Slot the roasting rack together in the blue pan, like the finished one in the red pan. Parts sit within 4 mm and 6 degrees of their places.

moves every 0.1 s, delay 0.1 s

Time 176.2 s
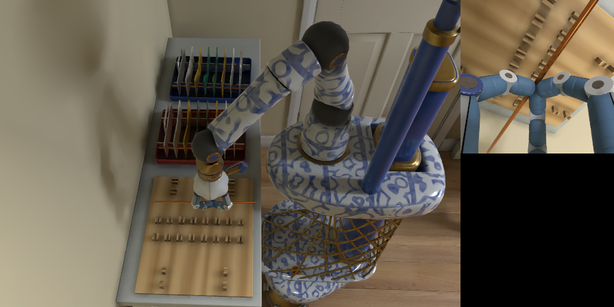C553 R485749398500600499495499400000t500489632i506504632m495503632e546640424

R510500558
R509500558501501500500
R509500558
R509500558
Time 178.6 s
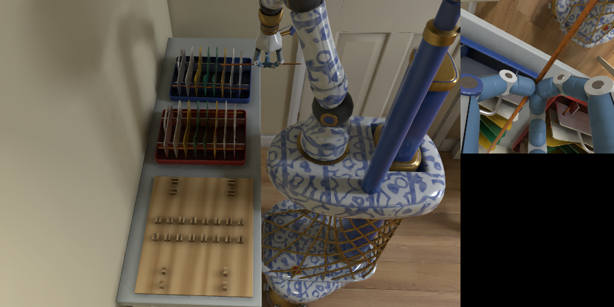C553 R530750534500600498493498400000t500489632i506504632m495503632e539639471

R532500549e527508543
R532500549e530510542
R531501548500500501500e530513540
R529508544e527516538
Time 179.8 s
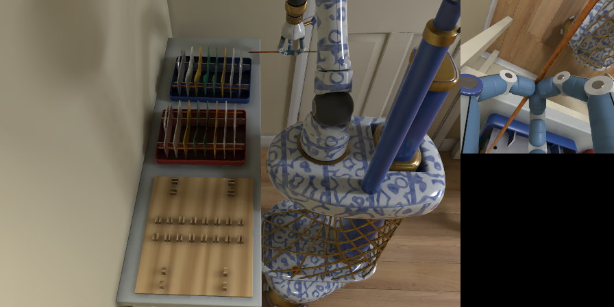C553 R553769570501600498493498400000t500489632i506504632m495503632e563655509

hold
R498507494500501501500e505500500
R496514489e508501502
R495515489501501501500e508502503
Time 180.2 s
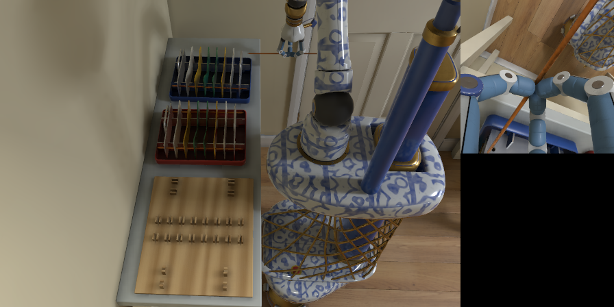C553 R553771568500600498493498400000t500489632i506504632m495503632e564655509

R494511492501501501500e507502502
R492506495
R490502499
R489500500
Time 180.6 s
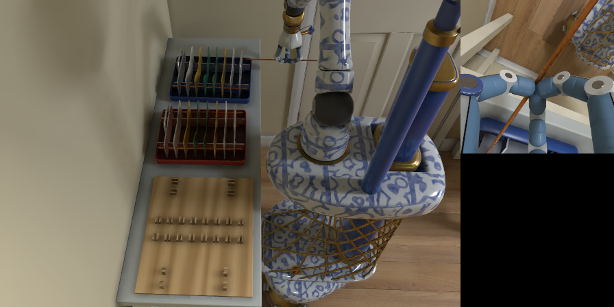C553 R550775565499600499492499400000t500489632i506504632m495503632e566656510

R489500500
R490499501
R490499501
R494500500
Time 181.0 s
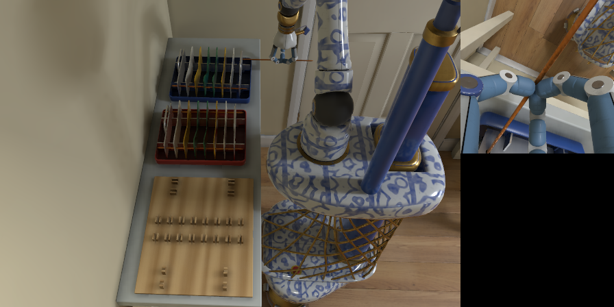C553 R546775566499600499492499400000t500489632i506504632m495503632e564656511

R498500500
hold
hold
R489500500
R478500501
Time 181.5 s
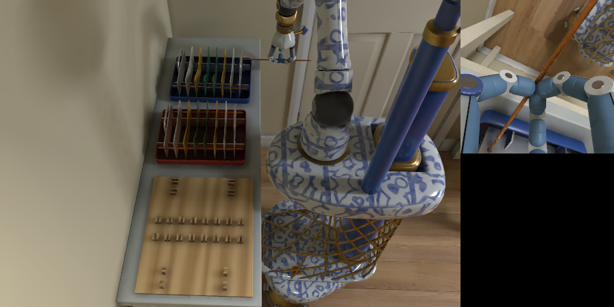C553 R545775566499600499492499400000t500489632i506504632m495503632e563656511

R471500502
R470500502
R470499501
R470499502
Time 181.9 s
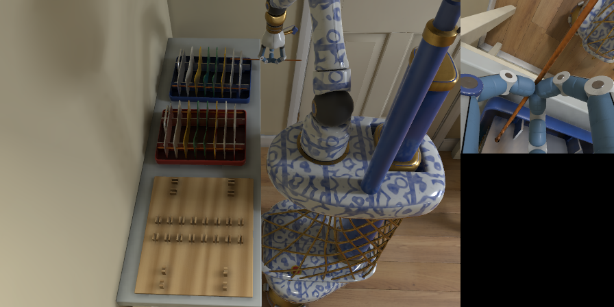C553 R534775566499600499492499400000t500489632i506504632m495503632e558658512

R473500502
R477500501
R486499500
hold
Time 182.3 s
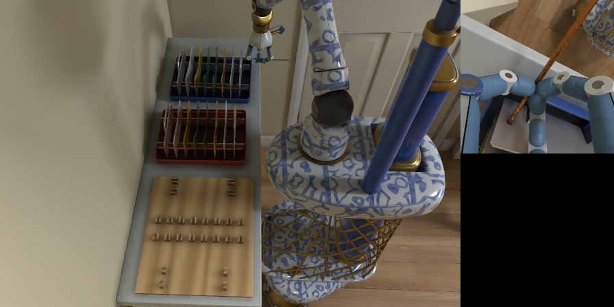C553 R523775567499600499492499400000t500489632i506504632m495503632e552660513

hold
hold
R500500500t500511492i486492486m515491485
Rt500504496i495497493m505497493
Rt500495500i507504499m493504499
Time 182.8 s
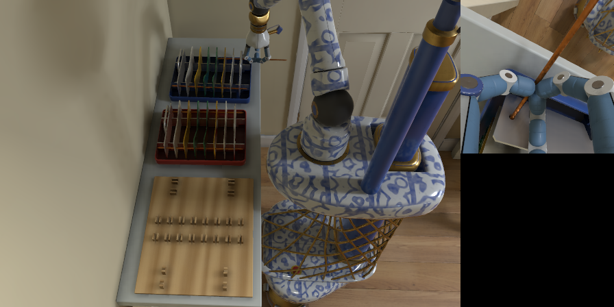C553 R521775567499600499492499400000t500489632i506504632m495503632e551660513

Rt500492502i511506501m488506501
Rt500491503
Rt500495501
Rt500499500m496502501
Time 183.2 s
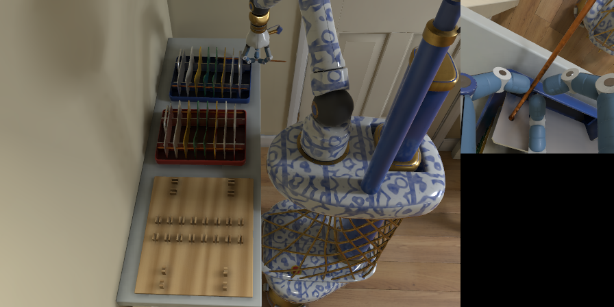C553 R522775567499600499492499400018t500481633i514508632m486508632e551660513

hold
Rm497502500
Rm497502500
Rm496502500
Rm496502501
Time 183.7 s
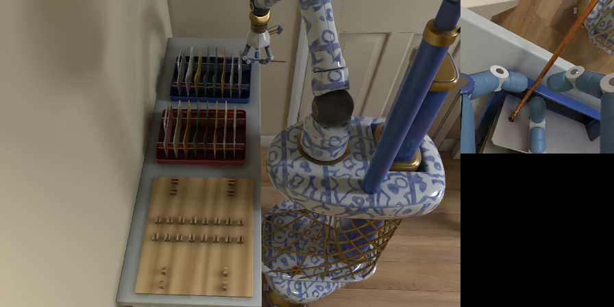C553 R522775567499600499492499400023t500480633i517510632m484510632e552660513

hold
R504498499
R514495499
R527494497500500500500
R539495494500499501500m501499500
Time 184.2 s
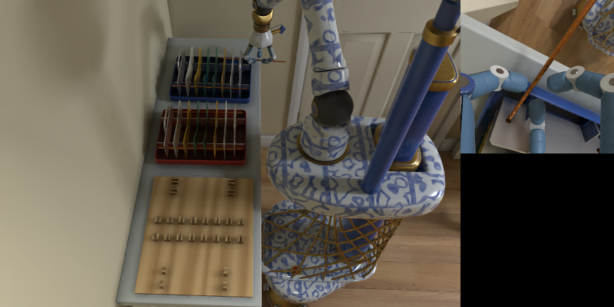C553 R525774567499600499492499400025t500480633i517510632m481511633e553659512

R547498490500498501500m502499500
R551500488500497501500
R550501488500496501500e535491492
R546503488500496502500e539495494
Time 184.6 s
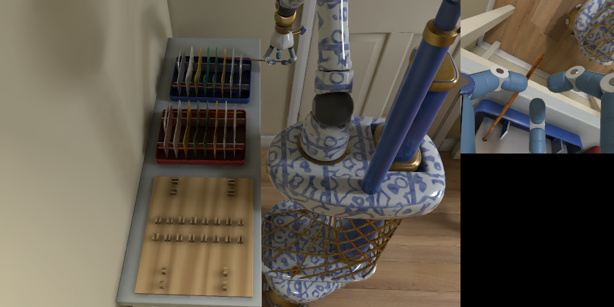C553 R545773562497600499495499400024t500480633i517510632m482510633e564654509

R533508491e533501499
R515515495e520508506
R503515499e509509508
hold
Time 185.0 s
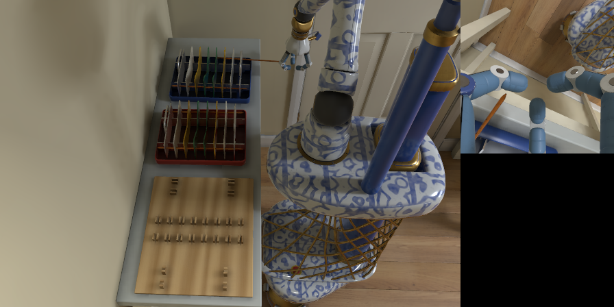C553 R556778559495600499498499400024t500480633i517510632m483510633e577654508

R499501500
hold
hold
R494498499
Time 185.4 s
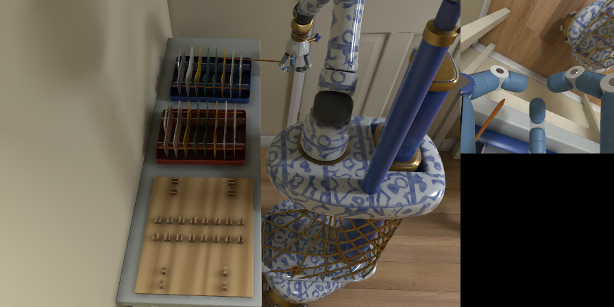C553 R556779559495600499498499400024t500480633i517510632m483510633e578656509

R489496498
R485496499
R485498500500499500500
R481499502500499501500
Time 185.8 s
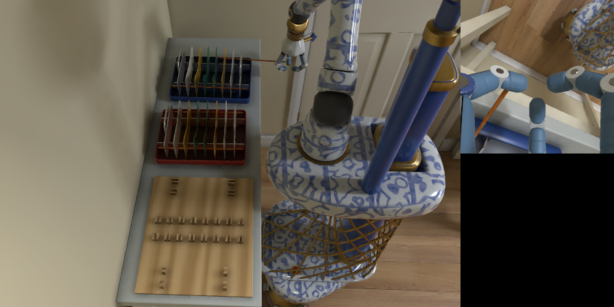C553 R551777559496600500498500400024t500480633i517510632m483510633e575655509

R477499502500499502500
R474499502500498502500
R474499502500498502500
R476499503500497502500
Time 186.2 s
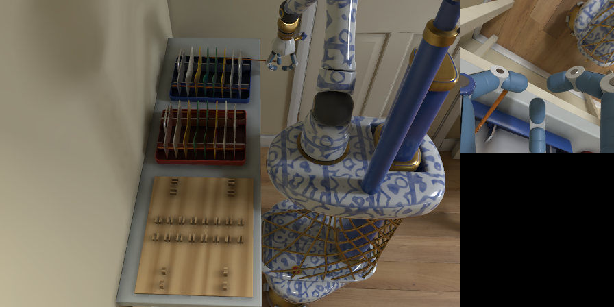C553 R542777560494600499501500400024t500480633i517510632m483510633e572656510

R479500503501496503500
R483500502502495505500
R487500502502494506500e510504504
R488500502502493506500e514506505
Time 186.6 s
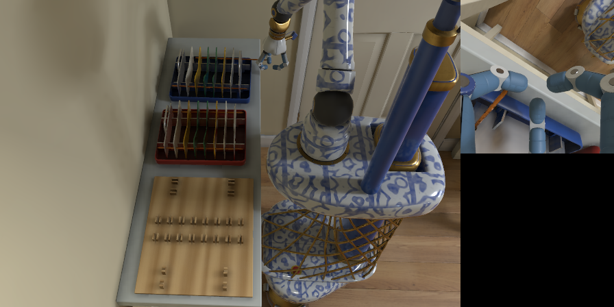C553 R533777561488599500507501400024t500480633i517510632m483510633e570658512

R488501502502493506500e514507505
R488501502502493506500e513508505
R488501502502493506500e513508506
R488501502502493506500e514509506
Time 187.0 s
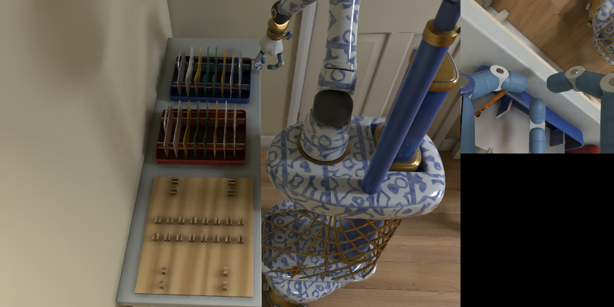C553 R528777562480598501517505402024t500480633i517510632m483510633e575660514

R488501502502493506500e514510506
R488501501502493506500e514511506
R488500501502493506500e513511506
R490501501501495505500e511510506
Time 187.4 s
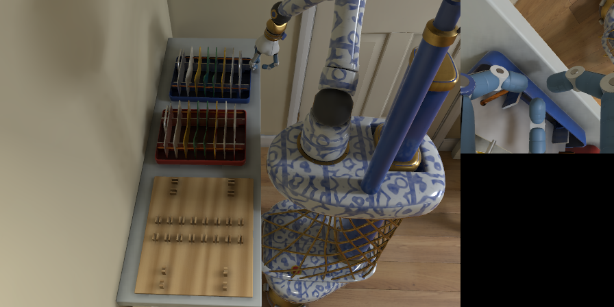C553 R523778563472596502527509404024t500480633i517510632m483510633e581664516

R491500501501496504500e508509505
R490500501e504507505
R490500501e500506504
hold
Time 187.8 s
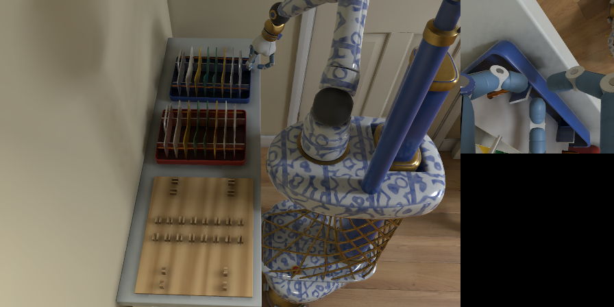C553 R518778563468595501531512406024t500480633i517510632m483510633e584668519

R498500500
hold
hold
R510497500e510500498
R519493500500501499500e520500495
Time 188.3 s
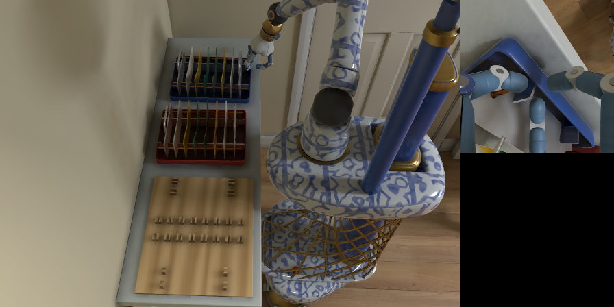C553 R517778563468595501531512406024t500480633i517510632m483510633e584669519

R520486504499503497500e517497493
R515479508498506495500e506493493
R512470514498510492500e493486491
R512462519497513489500e484483490
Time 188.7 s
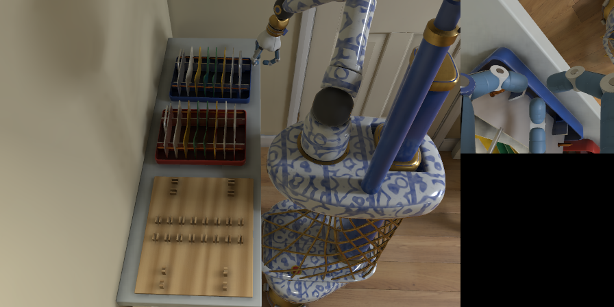C553 R525773565472596502527510404024t500480633i517510632m483510633e590667516

R512457521497514488500
R511457521497514488500
R511459519497513489500
R510464518497512490500
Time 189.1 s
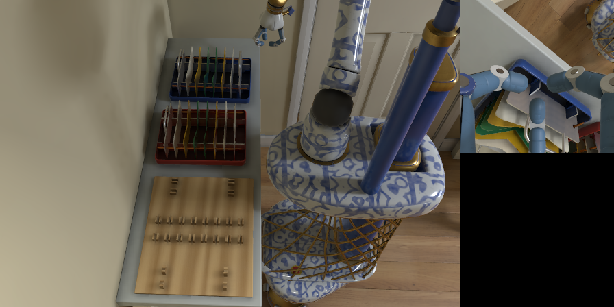C553 R530756573488599502509503400024t500480633i517510632m483510633e582660513

R508472514497509492500
R505481510498506494500
R503490505499503496500
hold
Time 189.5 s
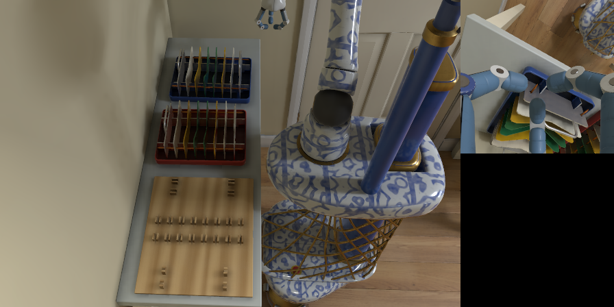C553 R534744579499600499495499400024t500480633i517510632m483510633e576660513

hold
hold
hold
hold
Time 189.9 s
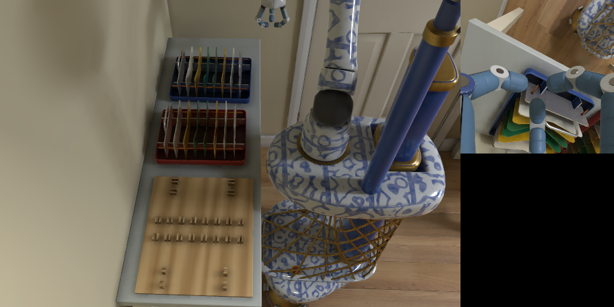C553 R534743580501600499494499400024t500480633i517510632m483510633e575660513

hold
hold
hold
hold
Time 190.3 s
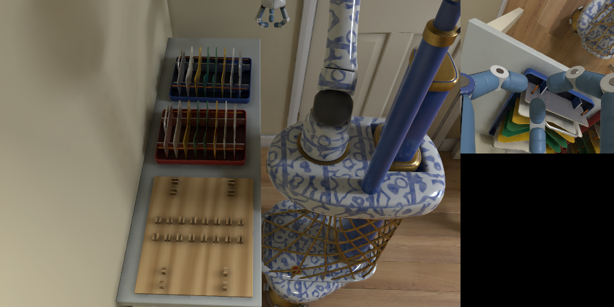C553 R534743580501600499494499400024t500480633i517510632m483510633e575660513

hold
hold
hold
hold
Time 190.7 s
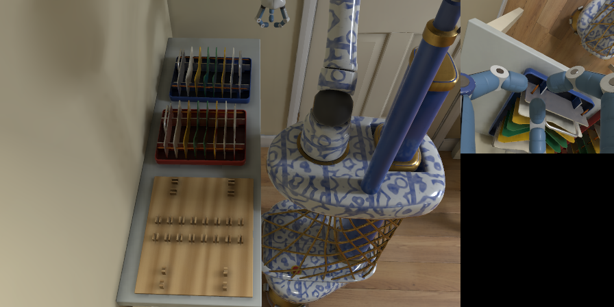C553 R534743580501600499494499400024t500480633i517510632m483510633e575660513

done
